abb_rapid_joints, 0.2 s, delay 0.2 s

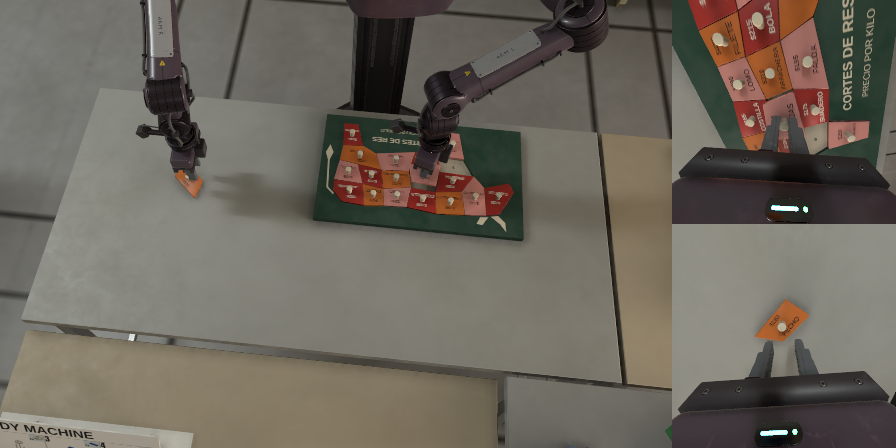R joints 106 82 -127 90 -69 2 13, 399 -513 57, 0 1 -100, -100 10 0, 30. L joints 98 18 -117 100 -65 3 -126, 435 49 67, 0 0 -100, -89 45 0, 12. Torso joints 740. Base. Camera 1201 -224 1345, -44 3 -90, 6 100 1
T_ROB_R: MoveAbsJ [105.7,82.2,-126.5,89.8,-68.9,2.5,13.0], vmax, fine, tool0;
T_ROB_R: g_MoveTo 30.2;
T_ROB_L: MoveAbsJ [97.8,18.0,-116.7,99.8,-64.9,3.1,-125.7], vmax, fine, tool0;
T_ROB_L: g_MoveTo 12.1;
Set_torso [740.2];
Set_base [0.0,0.0,0.0];

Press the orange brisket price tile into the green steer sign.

T_ROB_R: MoveAbsJ [104.3,82.1,-126.6,85.6,-67.5,3.6,9.2], vmax, fine, tool0;
T_ROB_L: g_MoveTo 0.4;
Set_base [0.2,-0.2,0.0];
